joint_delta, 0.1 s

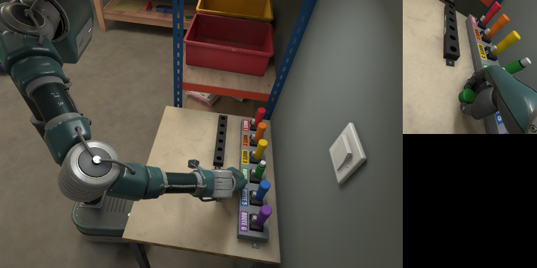R joints 55 51 -84 69 112 -35 -58, 571 -249 19, 0 1 -100, 59 81 1, 27, tips 15 24 125, 24 65 126, 6 66 125, -10 41 66, -21 39 60. Torso joints 816. Base. Camera 442 -678 786, 4 66 -75, 100 2 7

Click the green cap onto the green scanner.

R500500500500500500500484t500500499i500499500m500495500r500499499l500500499 B500500500
